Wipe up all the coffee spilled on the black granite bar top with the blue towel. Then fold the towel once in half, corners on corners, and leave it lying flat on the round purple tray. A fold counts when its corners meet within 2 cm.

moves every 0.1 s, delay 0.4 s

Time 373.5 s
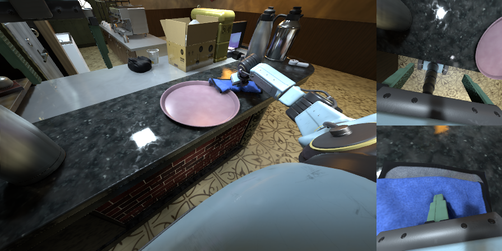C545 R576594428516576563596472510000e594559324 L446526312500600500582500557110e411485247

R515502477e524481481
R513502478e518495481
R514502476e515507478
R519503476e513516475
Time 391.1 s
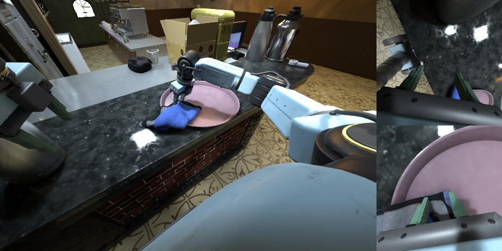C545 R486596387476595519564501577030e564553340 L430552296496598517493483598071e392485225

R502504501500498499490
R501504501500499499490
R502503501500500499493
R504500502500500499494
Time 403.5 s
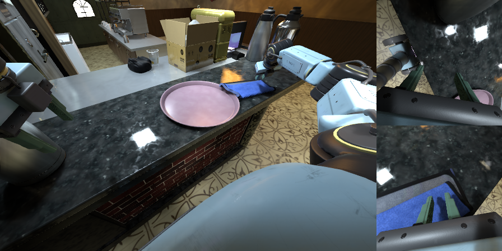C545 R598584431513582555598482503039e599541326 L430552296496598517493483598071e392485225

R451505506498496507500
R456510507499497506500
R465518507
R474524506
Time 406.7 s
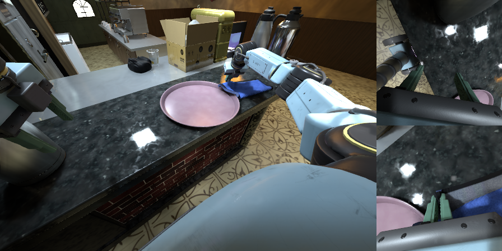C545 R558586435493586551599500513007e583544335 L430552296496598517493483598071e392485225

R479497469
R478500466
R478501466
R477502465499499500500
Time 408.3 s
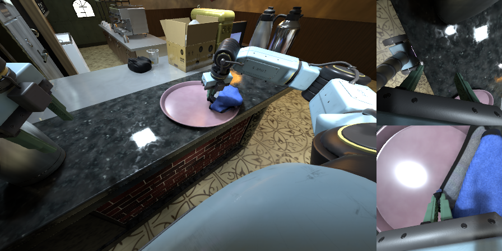C545 R521584378489595531594500533007e594542329 L430552296495598517493483598071e392485225

R457502476496500502500
R456502479497500502500
R454502481
R453502484
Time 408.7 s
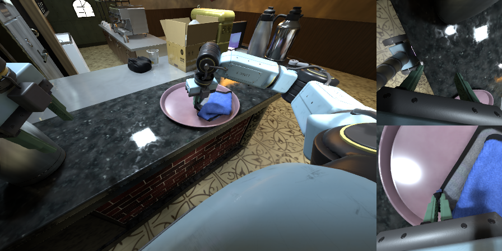C545 R503586365487596524594504535007e582547335 L430552296495598517493483598071e392485225

R453502485
R455503487e458503505
R458506488e461503502
R465509490e468505499
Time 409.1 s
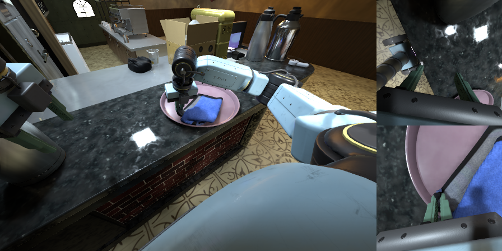C545 R484587357486597521594506535007e564552340 L430552296495598517493483598071e392485225

R472512492e475505498
R478515494
R481515495500500501500
R486511496
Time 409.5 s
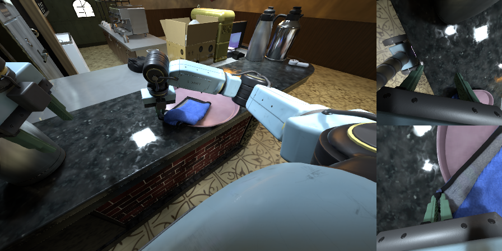C545 R466589352486597521594506535007e547553341 L430552296495598517493483598071e392485225

R491507497
hold
hold
hold
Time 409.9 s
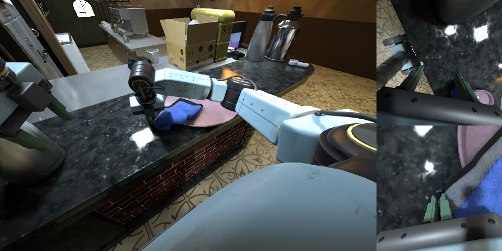C545 R457595349486597521594506534007e539556340 L430552296496598517493483598071e392485225

R499501500
hold
hold
hold
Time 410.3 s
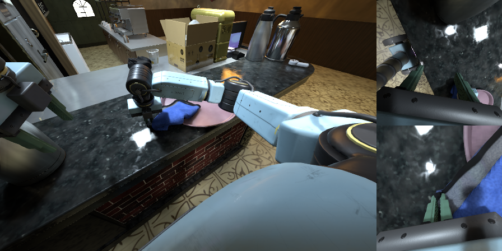C545 R457596349486597522594506534007e538556339 L430552296496598517493483598071e392485225

R500500500500500501505
hold
R500499500499500500519
R500498500
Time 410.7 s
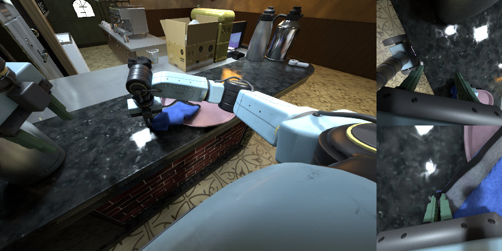C545 R456596349486597522594506534007e538556339 L430552296496598517493483598071e392485225

R500494500500500500522
R500486500
R501479501501499500509 L501501501501498499500
R504474505501497500500 L503503505502492498500e504496502
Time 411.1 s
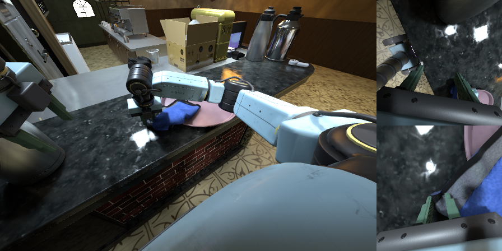C545 R456595349485597521594507534031e538556339 L430552296496598517493483598071e392485225

R508474510502494500500 L505505510503485497500
R513481517504491499500 L509508517506476495500
R517489522505488499503 L511512522508468494500
R518492525506486499500 L512513524509464493500e518492517
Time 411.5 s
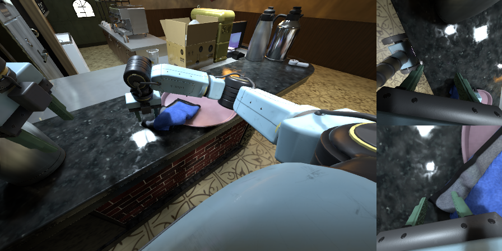C545 R457587350485596522593506536054e539552341 L430553297496598518487482597071e393485225

R519493525506486499500 L513513525510463492500e522491519
R519493525506486499500 L514513526510463492500e525492520
R518494525505486499504 L513513527509463492500e529494523
R518497524504486500500 L515514529509463492500
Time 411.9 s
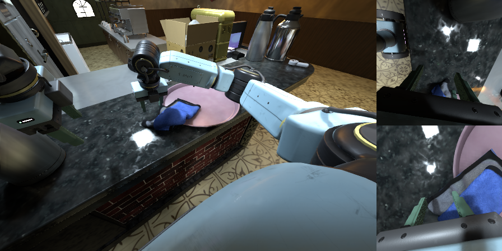C545 R464581359482595526585502552057e546548342 L435558305494596526445475580071e398482232

R518499523503486501500 L516516532509462492500
R517501522501485502500 L518519534508462492500
R516503522500484503505 L519521537507462492500
R516505522500485503500 L519521539507462492500e533527537
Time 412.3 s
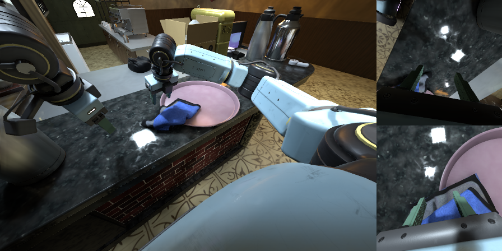C545 R472578370477593529572497569061e557546342 L441564317488593534409476534071e411480242

R515504521500485503500 L519520538508462493500e522540537
R514503520500485503500 L518520536508464493500e517547534
R513503518500487502503 L515518532507468493500e517547529
R510503513500490502500 L511513524505476495500e514538519
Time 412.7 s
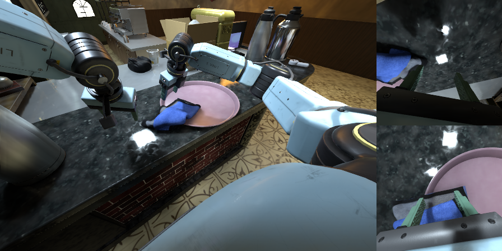C545 R479580379468592523555498583066e565546341 L449572333479591534404486477071e427487257

R506501507500494501500 L506508514503485497500e509525511
R502500502 L502504506501493499500e504512504
R500500500500499500500
L500500500
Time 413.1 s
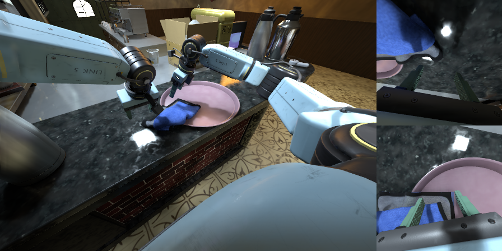C545 R484581387460590516538500593069e569546339 L456580347472591531424498435071e434506269

hold
R500502501 L500502500501500500497
R499507501499501498500 L500508500501500500497e496509502
R499515501498501496497 L500516501e494518504
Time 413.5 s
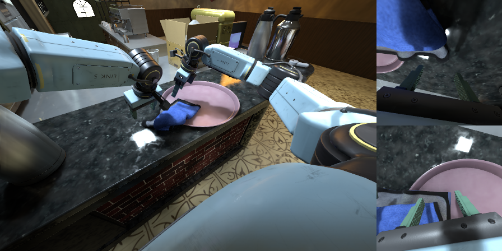C545 R485581387460590515535500594069e570546340 L457581349471591530428500430071e436509271

R499522502498502494500 L501525501e495526506
R500525503498502494500 L501528501500499500500e499524505
R500524501 L501526500e500519503
R500519501500500498500 L500520500e499517503
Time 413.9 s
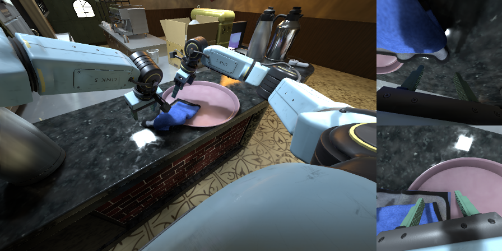C545 R485585388463592514536501593066e568547340 L457584349471591531428500430068e434513272

R500514500500500499500 L500514500e498515502
R499509500 L500509500e498511501
R500505500 L500507499
L500507500
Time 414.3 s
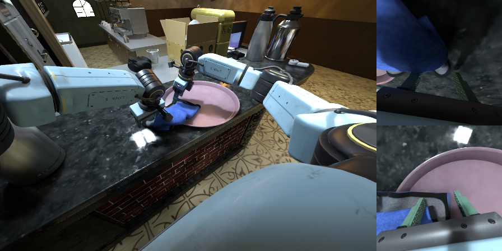C545 R485594389468594513538500593066e565550340 L457595349470591530429500430068e433522273

hold
hold
R500504500500500500487 L500505500498501501486
R500503500500501500474 L500503500498501501472
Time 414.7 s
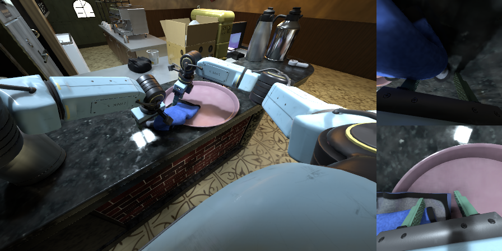C545 R485596389468594513538500592066e564551340 L457596349471590532429502430068e432525274

R501503501500502499500 L500503500498502501500
R501503502500502499490 L498504499498501501490
R501503502500500499490 L497504498498500501490
R502503503501499499490 L498504499498499501490
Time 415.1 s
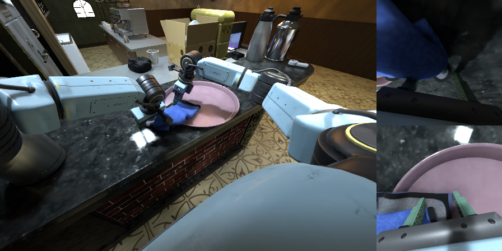C545 R484596388467594513538501592046e565551340 L458596350471590532428502430052e432524274

R502503503501499499490 L498504499498499501490
R502503503501499499490 L498504499499498500490
R502503503501499499490 L498504499499498500490
R503503503501499499491 L498504499499499500490
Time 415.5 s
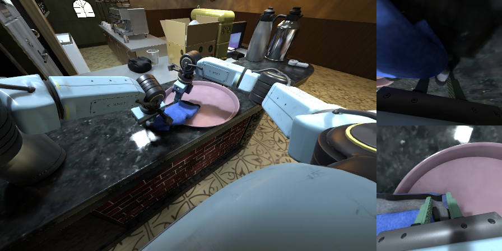C545 R484596388468594512539501592027e564551340 L458596350471590532428501431033e433524274

R503504504501500499493 L498504499498499501490
R503504504501500499494 L497504498498499501490
R504503504501500499495 L498504499498500501490
R504503504501501499495 L497504499498500501492
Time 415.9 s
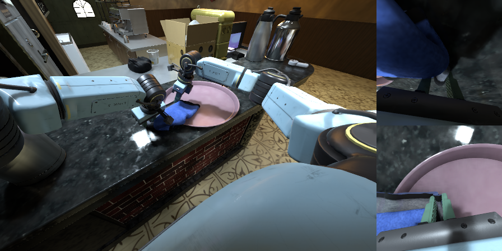C545 R484596388467594512537501593012e564551340 L458596350471590532429503429024e433524274

L497504498498500501494
hold
hold
R504500504 L496500497498499501500
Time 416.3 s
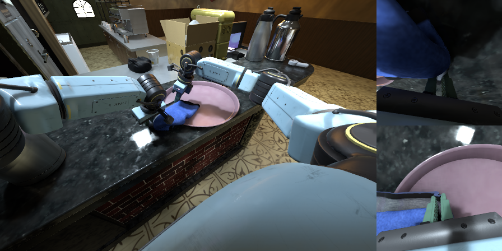C545 R484596388467594511536502593008e564551340 L458596350471590532429502429008e433525274

R504495504 L496495497
R503487504 L497488498
R503479502501500499500 L498480498499501500500
R505473500501498500500 L499473497500505498500
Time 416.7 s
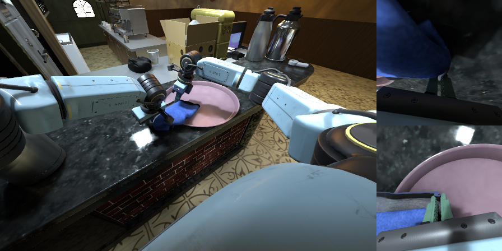C545 R484596388467594512537502593008e564551340 L458596350471590532429502429008e433524274

R506468498501497502500 L501468497502509495500
R509466496501495504500 L504467495504514492500
R512465495501493505500 L505467494506519489500
R514466493500491506500 L506467493507523487500
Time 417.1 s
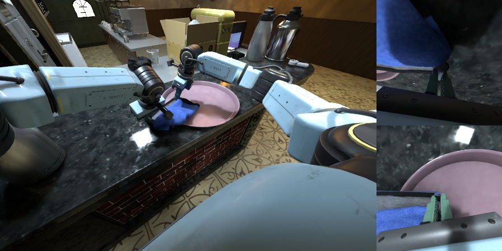C545 R484589387467594512536501593008e564549340 L458589349472591532428503430008e432521273

R515467492500490506500 L507468492507525485500
R516466492500490507500 L507467491508526485500
R516466492500490507500 L507467491508527485500
R517466492500490507500 L507468491508527485500
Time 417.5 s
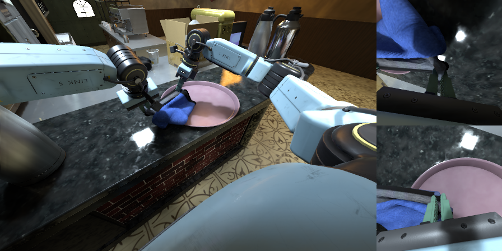C545 R488574384459591508526503596008e571543340 L461574347498589545414521453008e415513265

R517466493501490506500 L507469491508526485500
R517466493501490506500 L506468491508526485500
R518466494501490506500 L506468490508527485500
R518466494501490507500 L506468490508527484500
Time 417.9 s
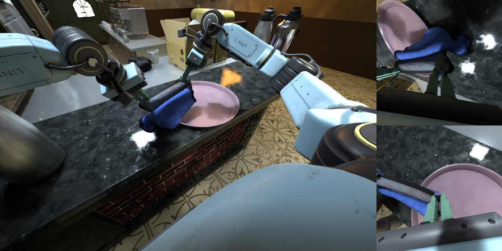C545 R494560380449586500511507599008e578540338 L465560345536579549411546492008e401518257

R519467494501490507500 L506468490508527485500
R520467494502490506500 L507468491509525487500
R522466493504490506500 L509467491512522490500
R524467493508490506500 L511467492516516496500
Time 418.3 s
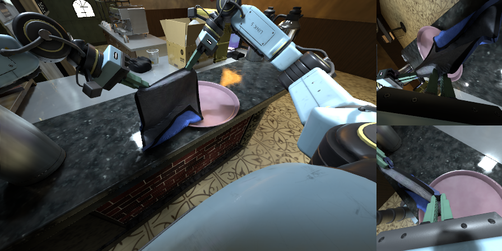C545 R500546376440580491495507600008e582537336 L469546342570561538429563530007e397530256

R527467493512489506500 L512467493520509501500
R530467492515489507500 L514467494524503505500
R531468492518489507500 L515467495527499508500
R532468492519488507500 L516467496530498509500
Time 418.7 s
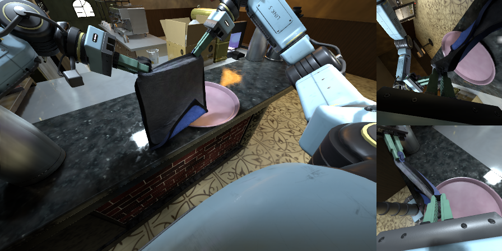C545 R507532372434574486480501598008e585534335 L474532339586544524451563560007e402533260

R531469493520488506500 L516468496530498510500
R530473495521489505500 L516473497529498512500
R529479496523489503500 L517478498527498514500
R528486499525490500500 L517485499526498517500
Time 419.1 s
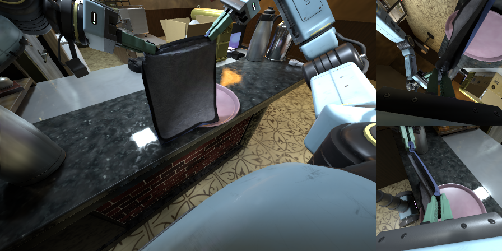C545 R518519368428569490465476591008e593532330 L482519338582539541446531578007e400529258

R526493502527490498500 L517492500525498520500
R525498503529490497500 L517496501523498521500
R524499504530491496500 L516499501522498522500
R524500504529491495500 L516500501522499524500
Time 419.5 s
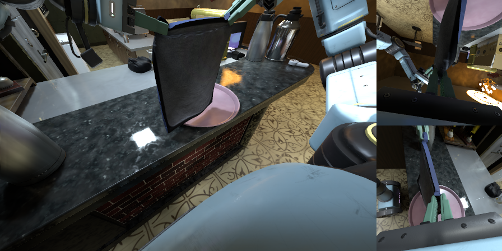C545 R528510366425566499453448572008e599530326 L491510338574534558442487581007e400521257

R522501505527492493500 L515500501519501525500
R520501505525493491500 L513501501515503526500
R519501505523495489500 L512502501511505528500
R517502504521496487500 L510502500507506530500
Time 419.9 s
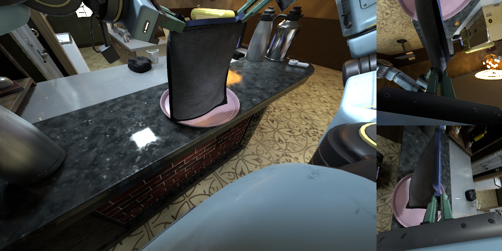C545 R537510366427567515442428538008e608528317 L499510339562533571452445568007e405511258

R516503504519497485500 L509502500505507531500
R515503504518498485500 L509503500504508531500
R515503504518498485500e507499490 L508503500503509531500
R515503504519497485500 L508503500503510531500
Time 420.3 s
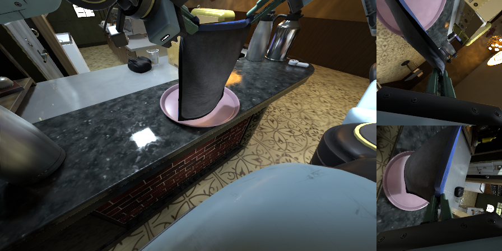C545 R544511368434569530430429508008e614526310 L506511340553542573484420558007e414501260

R515502504518497485500 L509503500504511530500
R514502504516497486500 L508502499503511527500
R512502503514497488500 L505502499502510522500
R509502503511498491500 L503501499502508516500
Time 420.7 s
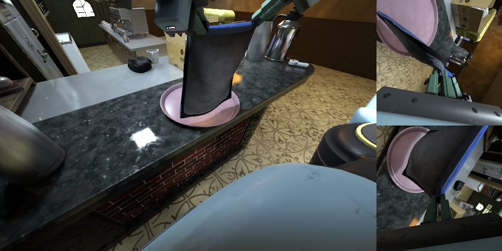C545 R548512369446571546417445488008e617525306 L511512341542558570527419551007e426492261

R507500502508500494500 L501501499501505511500
R505500502 L498500499500502507500
hold
hold
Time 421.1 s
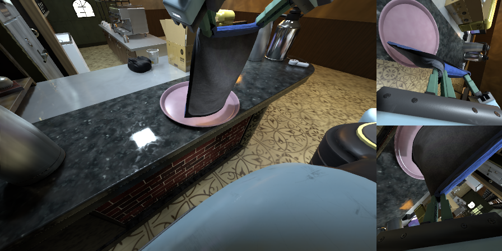C545 R552513370454569555411461476008e619524301 L514513341533566567556429542007e434490262

hold
hold
hold
hold
